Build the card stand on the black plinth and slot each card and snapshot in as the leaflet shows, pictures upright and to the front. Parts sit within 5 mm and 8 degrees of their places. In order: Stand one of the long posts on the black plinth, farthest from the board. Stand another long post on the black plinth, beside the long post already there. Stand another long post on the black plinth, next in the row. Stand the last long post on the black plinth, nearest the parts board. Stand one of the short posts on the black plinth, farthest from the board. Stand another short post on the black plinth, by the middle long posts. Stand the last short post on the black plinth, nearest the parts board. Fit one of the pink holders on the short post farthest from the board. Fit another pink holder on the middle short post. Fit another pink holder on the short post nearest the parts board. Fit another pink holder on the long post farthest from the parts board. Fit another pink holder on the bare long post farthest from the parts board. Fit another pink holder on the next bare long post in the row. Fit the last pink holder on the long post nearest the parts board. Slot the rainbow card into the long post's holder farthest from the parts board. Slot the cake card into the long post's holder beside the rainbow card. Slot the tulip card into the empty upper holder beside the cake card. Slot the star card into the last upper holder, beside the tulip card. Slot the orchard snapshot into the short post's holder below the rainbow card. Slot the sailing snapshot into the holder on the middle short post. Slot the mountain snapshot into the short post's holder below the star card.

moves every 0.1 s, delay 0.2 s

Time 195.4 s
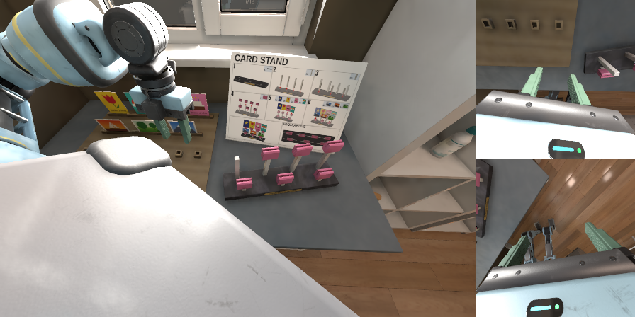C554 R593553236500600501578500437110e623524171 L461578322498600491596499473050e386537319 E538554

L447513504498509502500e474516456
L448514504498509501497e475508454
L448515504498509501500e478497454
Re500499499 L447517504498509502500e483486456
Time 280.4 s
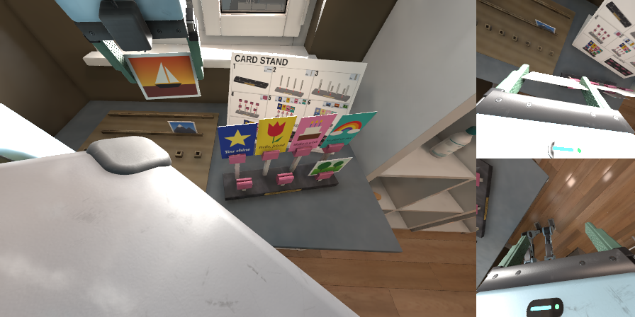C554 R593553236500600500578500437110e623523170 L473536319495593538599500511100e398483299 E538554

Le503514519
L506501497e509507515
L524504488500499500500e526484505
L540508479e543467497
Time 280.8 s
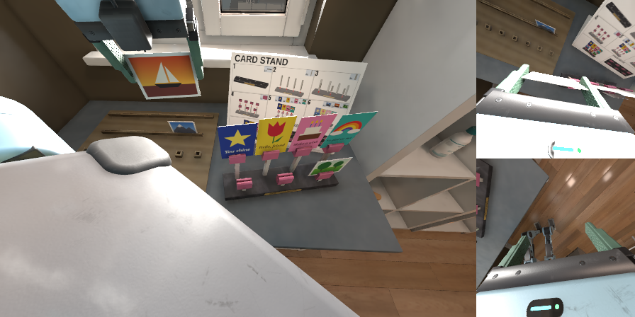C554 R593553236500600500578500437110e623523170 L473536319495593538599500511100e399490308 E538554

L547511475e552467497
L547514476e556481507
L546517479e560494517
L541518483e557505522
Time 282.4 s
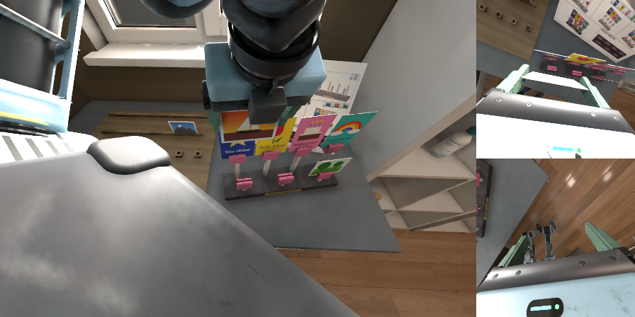C554 R593553236500600500578500437110e623523170 L507548302495593537599500513100e449495329 E538554

B493487496
B490482494
B487477493
B485473492
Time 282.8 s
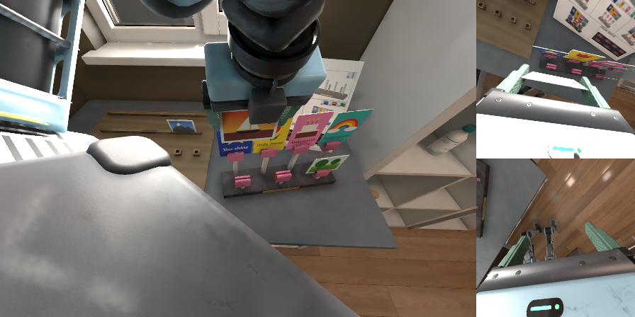C554 R593553236501600500578500437110e623523170 L507548302495593537599500513100e449495328 E538554

B484470491
B482467489
B481465489
B481465489
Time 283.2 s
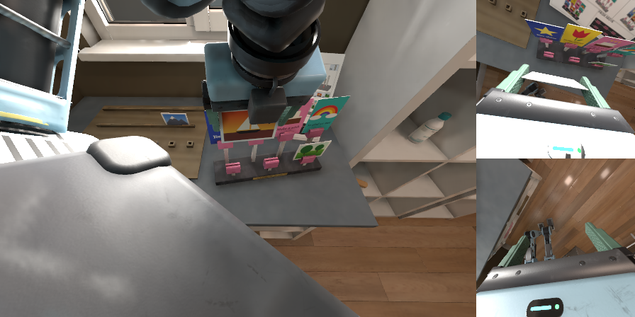C554 R593553236501600500578500437110e623523170 L507548302495593537599500513100e449495329 E538554

B481465489
B481465489
B482467489
B483469490
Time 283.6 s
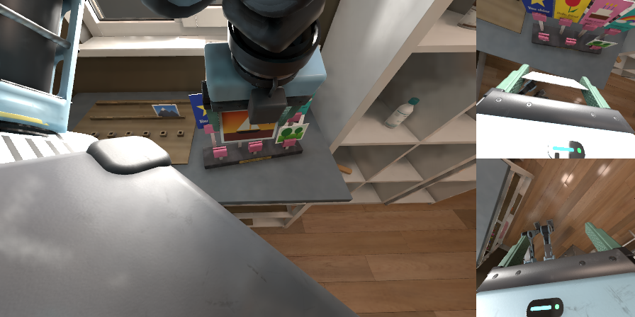C554 R593553236500600500578500437110e624523168 L507548302495593537599500513100e450495327 E538554

B485473491
B487477493
B490482494
B493486495
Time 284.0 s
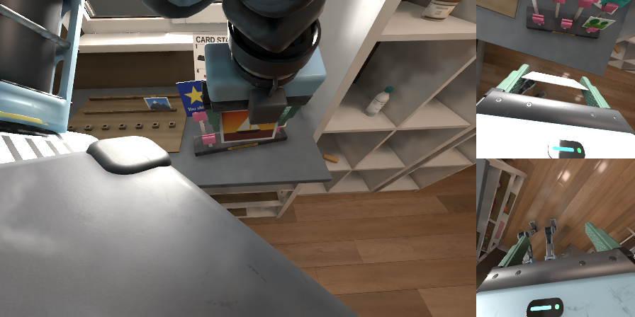C554 R593553236500600501578500437110e623523171 L507548302495593537599500513100e449495329 E538554

B496491497
hold
hold
hold
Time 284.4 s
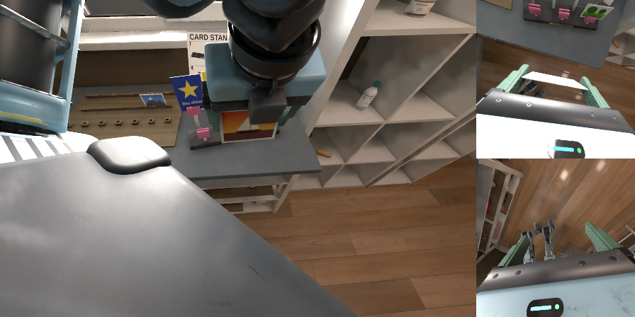C554 R593553236500600501578500437110e623523171 L507548302495593537599500513100e449495329 E538554

hold
hold
L499504506e494498499
L498510515500499500500e488499500
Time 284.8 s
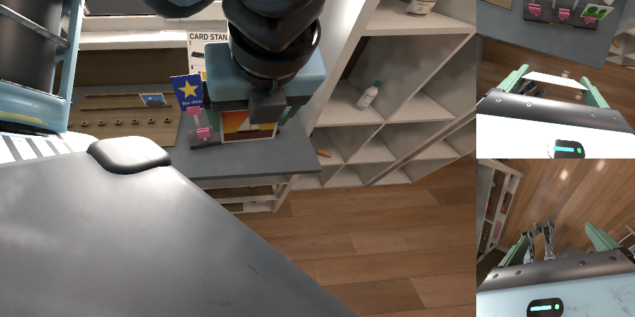C554 R593553236500600500578500437110e623523170 L507548302495593537599500513100e449495329 E538554

L496516527
L495521536500498500500
L494524542500498500500
L495526546500498500500
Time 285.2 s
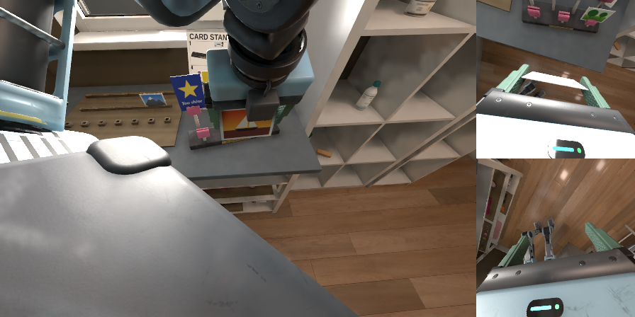C554 R593553236500600500578500437110e623523171 L506552309495593537599500513100e445496330 E538554

L495526547500498500500e481526511
L494526548501497500500e482526510
L495527548
L495527547501498499500
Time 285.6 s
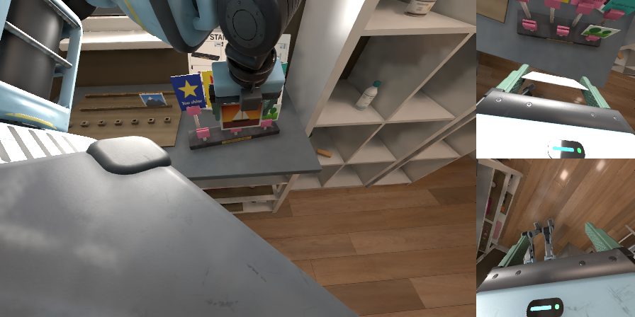C554 R593553236500600501578500437110e623523170 L504565331493593536599501517100e434509336 E538554

L495527547500498499500
L496527546500498500500
L497527543501498500500
L497526537501498500500e498516504
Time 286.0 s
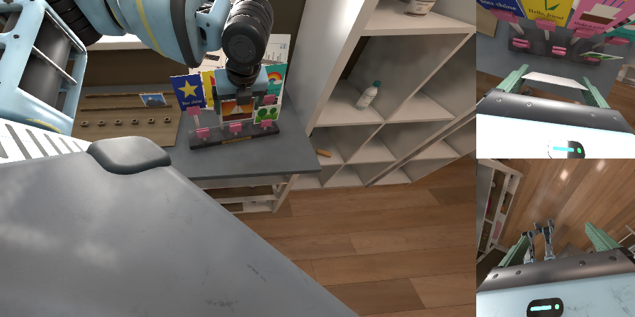C554 R593553236500600501578500437110e623523170 L502575349492593536598500520100e430516338 E538554

L498521525e501515504
L499515514500499499500e500508502
L500508506e502504501
L500503502
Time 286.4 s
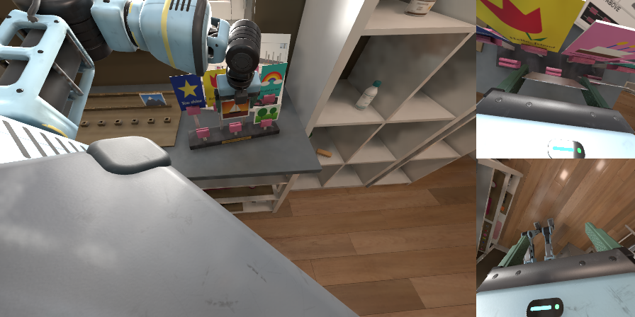C554 R593553236500600500578500437110e623523170 L500587364491593536597501523100e430522339 E538554

hold
hold
hold
hold
hold
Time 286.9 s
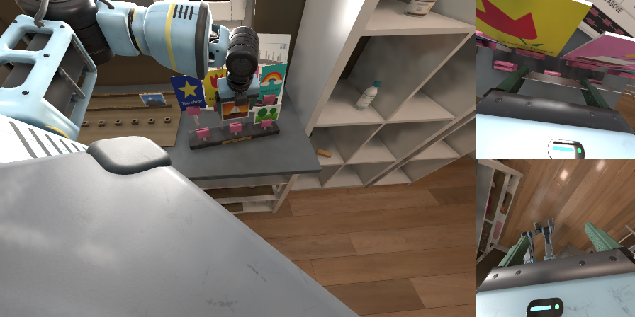C554 R593553236500600500578500437110e623523170 L500589366491593536597500523100e429523340 E538554

L500502498499499500500
L499505497499498500500
L499508498
L499509499
L500509499
L500508500
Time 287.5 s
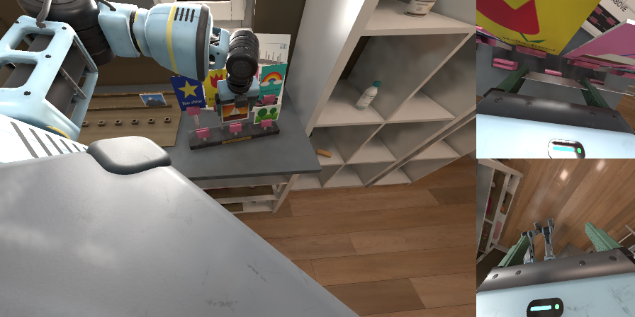C554 R593553236500600500578500437110e623523170 L500591365491593535597500525100e430524340 E538554

L500507500
L500507500
L500508500
L500508500
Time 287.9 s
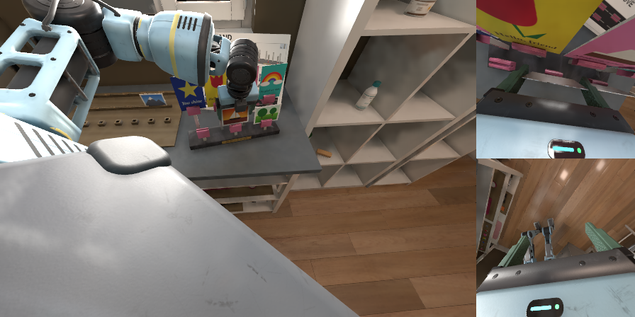C554 R593553236500600500578500437110e623523170 L500594365491593535597500525100e430525340 E538554

L500507500
L500506500
L500504500
hold
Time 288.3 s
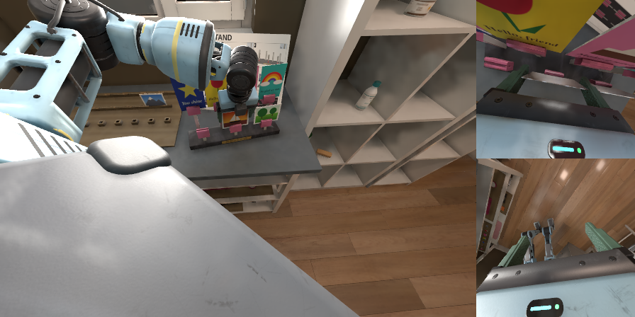C554 R593553236500600500578500437110e623523170 L500597365491593535597500525100e431526340 E538554

hold
L500501500500500500510
L500501500500500500507
hold
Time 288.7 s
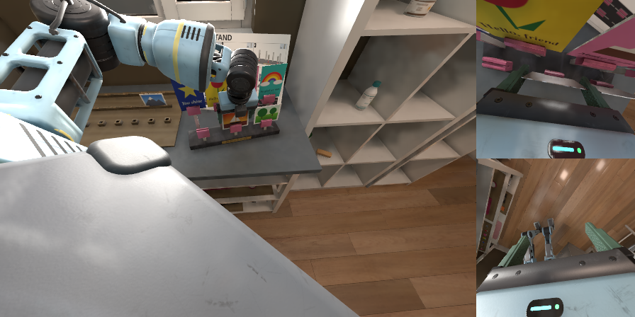C554 R593553236500600500578500437110e623523170 L500598365491593535597500525100e431527340 E538554

hold
hold
hold
L501492497
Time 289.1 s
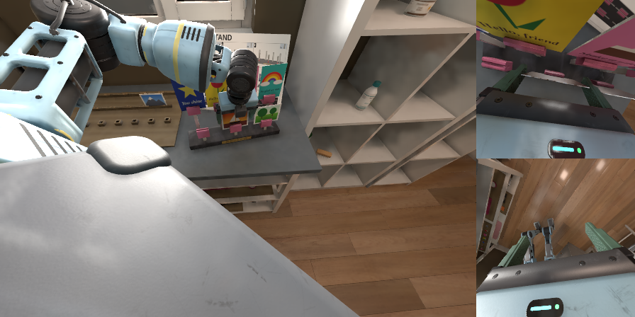C554 R593553236500600500578500437110e623523170 L500599365491593535597500525107e431527340 E538554

L502483494
L503472489
L504463485e498487497
L504456483
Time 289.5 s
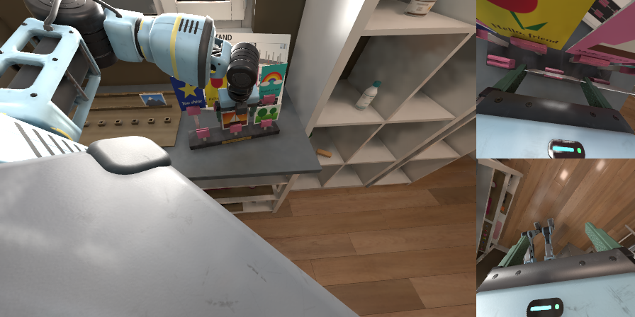C554 R593553236500600500578500437110e623523170 L500594363491593535597500525107e431525340 E538554

L504453482
L504455483
L503461485
L501468491e501488496
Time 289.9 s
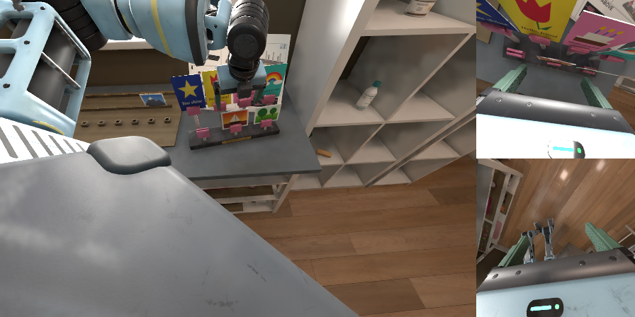C554 R593553236500600500578500437110e623523170 L502572355491593536597500525107e430515338 E538554

L496473498e497493497
L486474509499501500500
L476473518499502500500
L465477523500502500500
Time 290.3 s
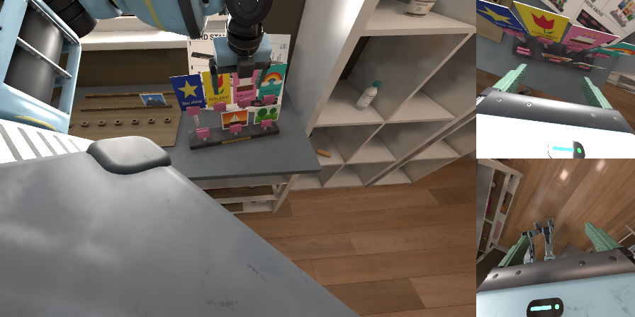C554 R593553236500600500578500437110e623523170 L501561353491593535597500525107e430511336 E538554

L459483526500502500500
L455491526500502500500e464515492
L454499525500502500500e463520491
L453505524501502501500e464523490
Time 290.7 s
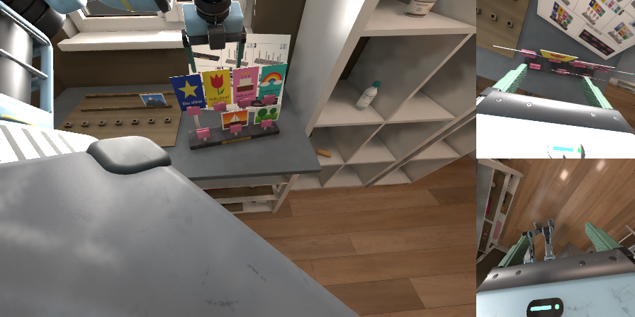C554 R593553236500600501578500437110e623523170 L486551364493593535598500522107e417512333 E538554

L453508523501502501500e466522488
L453513523500502500500
L454517522500502500500
L456520521501502500500
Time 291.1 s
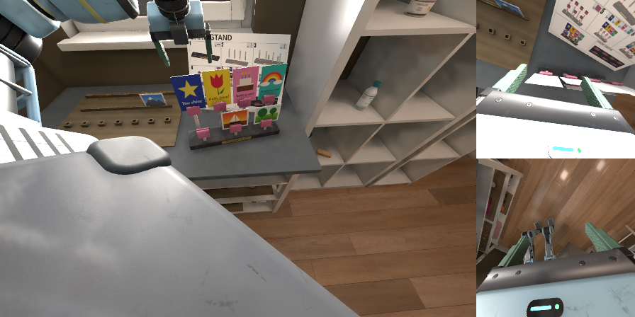C554 R593553236500600501578500437110e623523170 L465554374493593536598500518107e401521329 E538554

L456521521501502500503
L457524520500502500500
L459525520500502500500
L460527521500502501500
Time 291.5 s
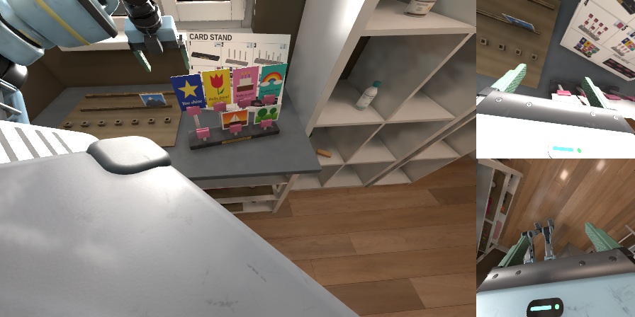C554 R593553236500600501578500437110e623523170 L446563384495593536599500515110e389531322 E538554

L460529521501502501500
L462530522501502500500
L463530523501502500500
L465531524500502500500
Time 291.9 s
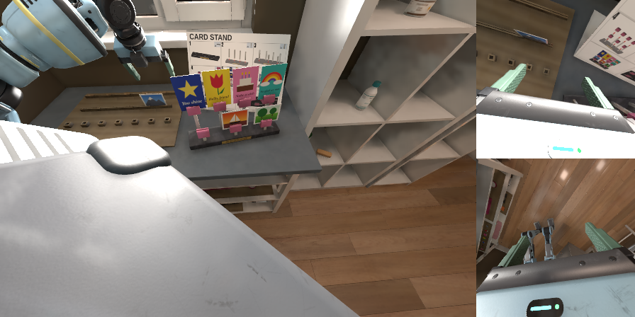C554 R593553236500600501578500437110e623523170 L426577394496593537599500511110e381541315 E538554

L467533524500502500500
L472531524501502500500
L477528523
L485521517501501500500
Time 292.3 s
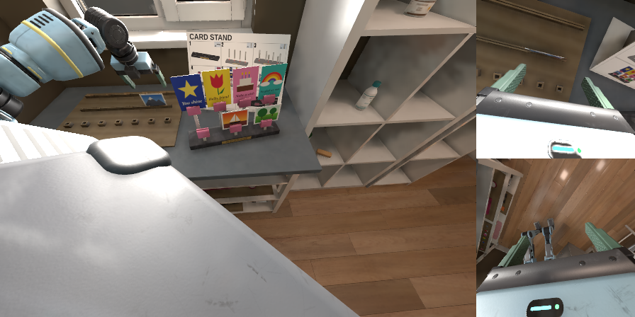C554 R593553236500600501578500437110e623523170 L413589403497593537600500508110e381542314 E538554

L492514511
L498507506
L500503503
hold
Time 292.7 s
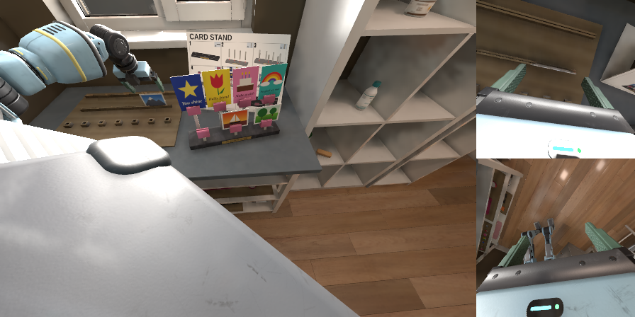C554 R593553236500600500578500437110e623523170 L407597410497593537600500507110e383541317 E538554

hold
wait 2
L499504497501500500500
L498507494503500500500
L498509497
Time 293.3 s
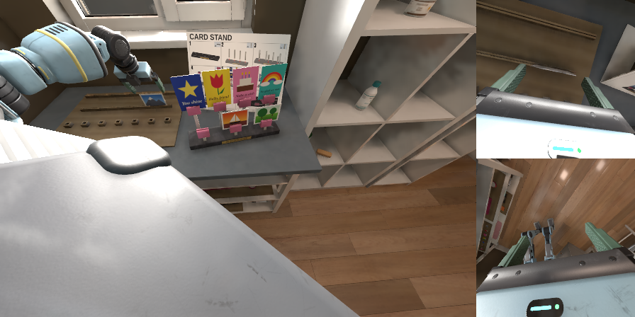C554 R593553236500600500578500437110e623523170 L407598410497593538600500507110e383541317 E538554

L499510503
L499516507
L499520509
L500518509
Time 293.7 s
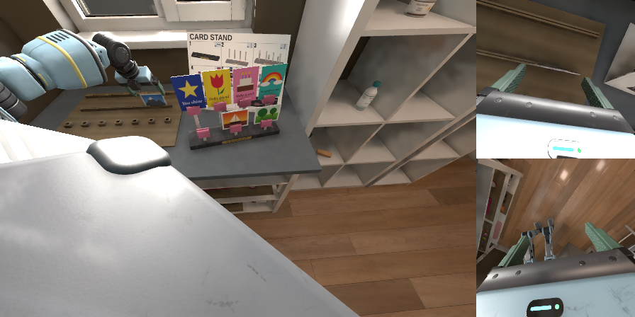C554 R593553236500600501578500437110e623523171 L406601410497592540600500507110e382542316 E538554

L500515507
L499511504
L500507503
hold
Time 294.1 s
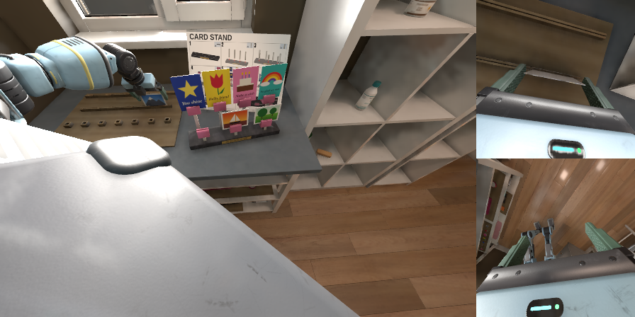C554 R593553236500600500578500437110e623523170 L406609413497592540600500507110e386540320 E538554

hold
hold
L500500500500500500496
hold
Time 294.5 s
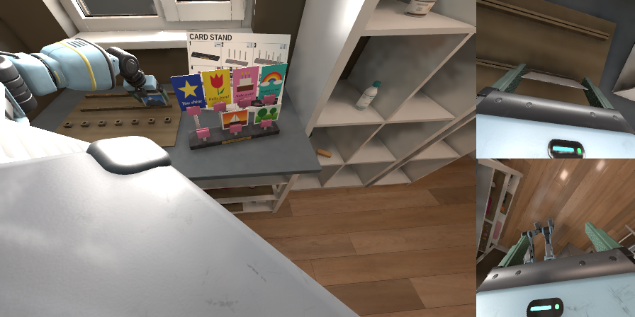C554 R593553236500600500578500437110e623523170 L406611414497592540600500507110e387540321 E538554

L500500500500500500496
hold
L500500500500500500496
hold
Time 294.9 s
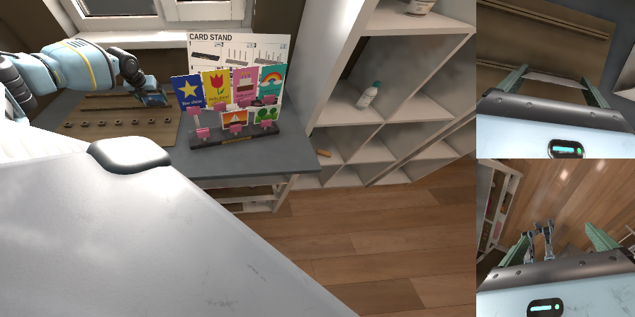C554 R593553236500600500578500437110e623523170 L406611414497592540600500507102e387540321 E538554

L500500500500500500496
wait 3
L500492500
L500484499
L501481495
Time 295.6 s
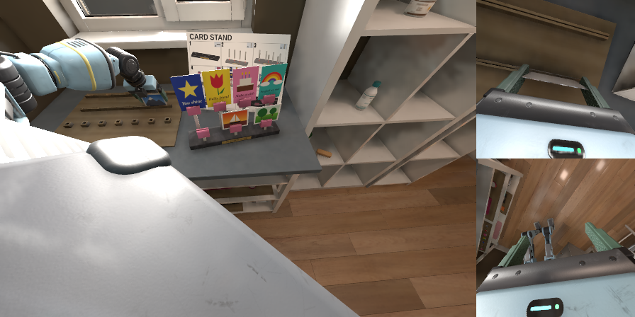C554 R593553236500600500578500437110e623523170 L406611414497592540600500507100e387540320 E538554

L502483489
L507486476500499500500
L510489464499498500500e478515476
L514490455499497500500e478516471
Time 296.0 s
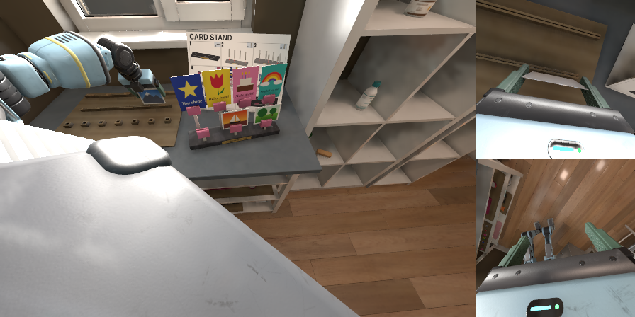C554 R593553236500600500578500437110e623523170 L407603410497592540600500507100e383541317 E538554

L517491451499497500500
L520492450499498500500
L523492451499498500500
L525493452499497500500
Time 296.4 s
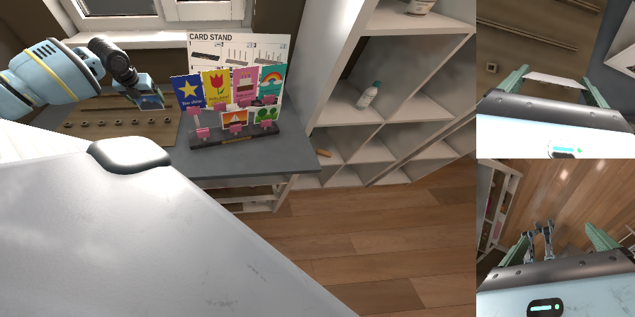C554 R593553236500600500578500437110e623523170 L413598390495592540599500511100e374548306 E538554

L527493453498497500500
L529493454498498500500e497501494
L532493456499498500500e499496500
L535493459499498500500
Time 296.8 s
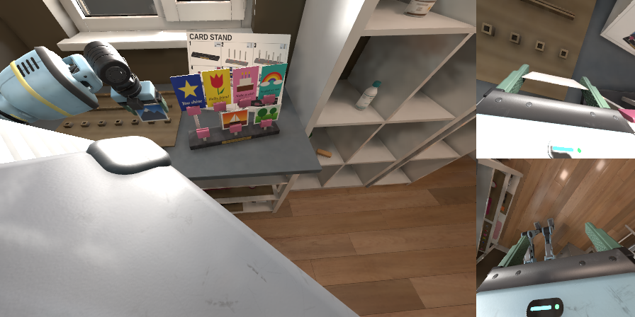C554 R593553236500600500578500437110e623523170 L424595370494592539599500515100e371554298 E538554

L539492463498498500500
L544490469498497500500
L548490476499497500500
L551490488499498500500
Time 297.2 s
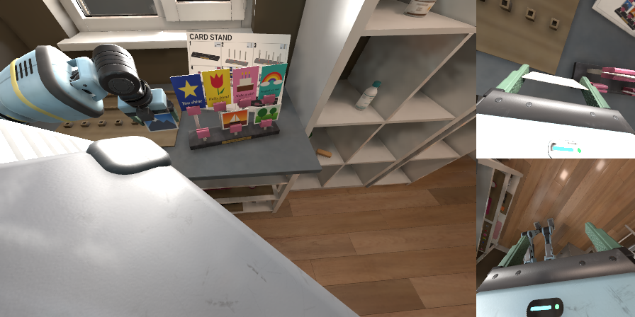C554 R593553236500600500578500437110e623523171 L440591353493592538598500519100e372551302 E538554

L551492500499498500500
L545495513499498499500
L537498522499498499500e535478527
L523502521e526491517
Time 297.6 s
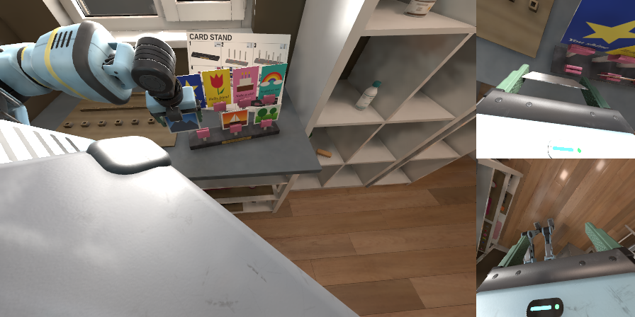C554 R593553236500600500578500437110e623523170 L463587350491593537597501523100e391533324 E538554

L512506514e512497508
L504505508500500499500
L501502503
hold
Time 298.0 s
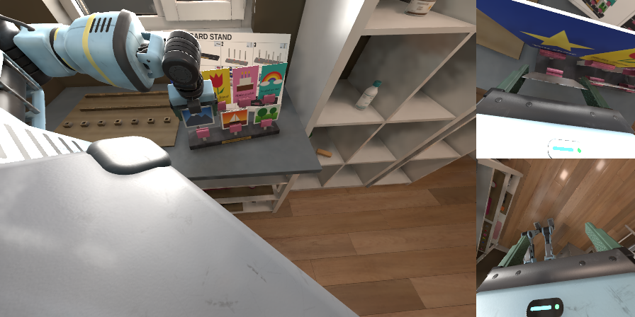C554 R593553236500600500578500437110e623523170 L470588357491593536597500524100e398530329 E538554

hold
L500500500
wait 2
L501507501
L501513502
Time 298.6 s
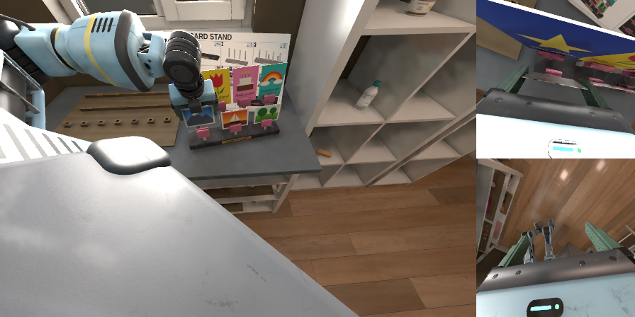C554 R593553236500600500578500437110e623523170 L470588357491593536597500524100e399530329 E538554

L500512501499500500500
L500508501
L500507500
L500507500
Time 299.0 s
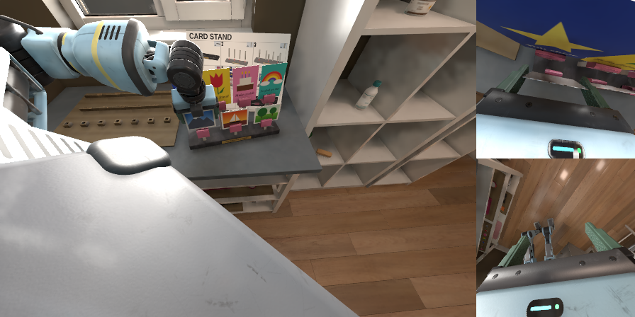C554 R593553236500600500578500437110e623523170 L470593358491593535597500524100e399531329 E538554

L500507500
L500508500
L500508500
L500506500
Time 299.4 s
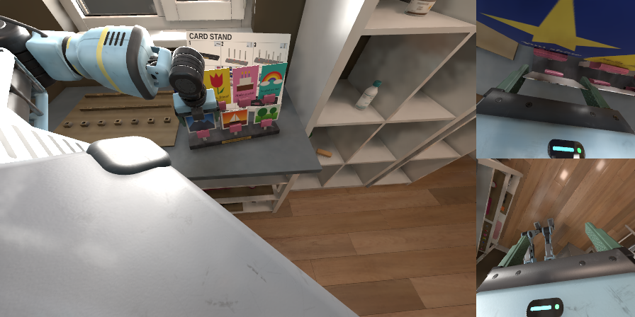C554 R593553236500600500578500437110e623523170 L470595358491593535597500524100e400531330 E538554

L500504500
hold
hold
L499501500500500500510
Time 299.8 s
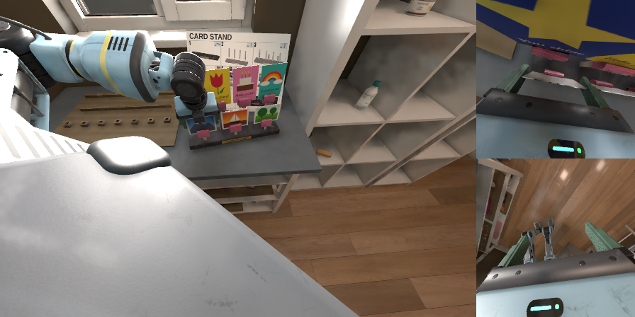C554 R593553236500600500578500437110e623523171 L470597358491593535597500524100e400532330 E538554

L499501500500500500507
L500501500
hold
hold
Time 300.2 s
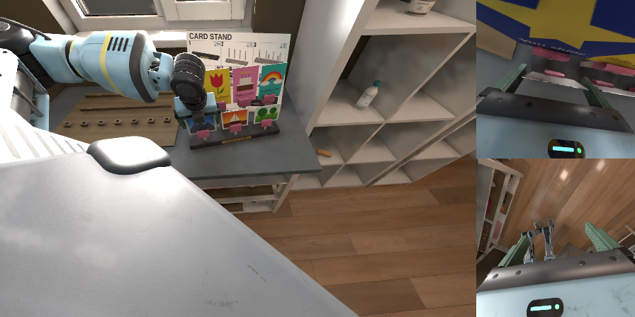C554 R593553236500600500578500437110e623523170 L470598358491593535597500524107e400532330 E538554

hold
L500493497
L501485494
L502476491
L502469488
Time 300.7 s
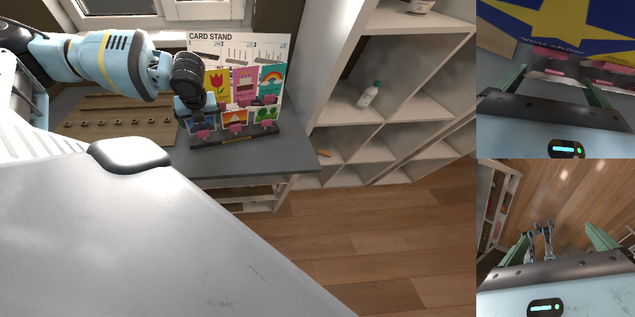C554 R593553236500600500578500437110e623523170 L470596357491593535597500524107e400531330 E538554

L498466484
L492467482
L481468481
L470469482
